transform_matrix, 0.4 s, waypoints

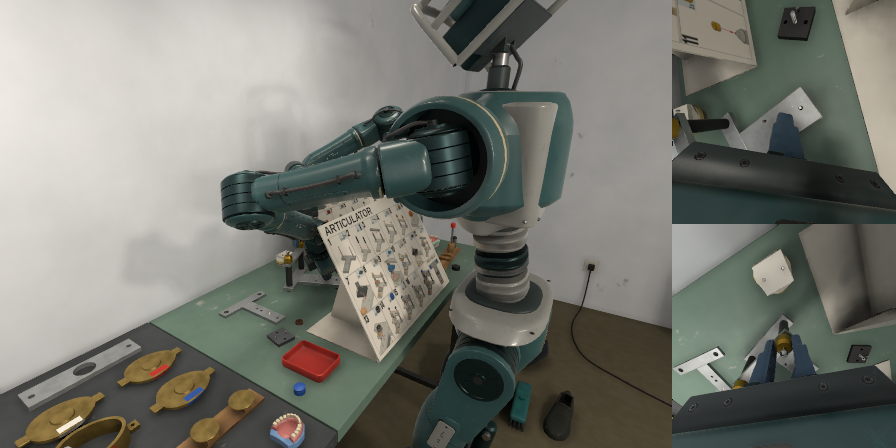R 541 -25 105, 0 -1 -100, -24 -97 1, 23. L 429 -5 33, 20 -51 -84, -82 39 -42, 0. Base. Camera -141 768 510, 54 -78 -32, -82 -57 -1
right matrix: 0.971 -0.239 -0.004 0.541 -0.239 -0.971 -0.008 -0.025 -0.003 0.008 -1.000 0.105; gripper: 0.023
left matrix: -0.539 -0.819 0.195 0.429 -0.770 0.386 -0.508 -0.005 0.341 -0.424 -0.839 0.033; gripper: 0.000
base: 0.000 0.000 0.000

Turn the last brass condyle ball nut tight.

right matrix: 0.970 -0.244 -0.006 0.543 -0.244 -0.970 -0.017 -0.026 -0.001 0.017 -1.000 0.104; gripper: 0.033
left matrix: -0.536 -0.822 0.190 0.429 -0.772 0.387 -0.504 -0.005 0.340 -0.417 -0.843 0.025
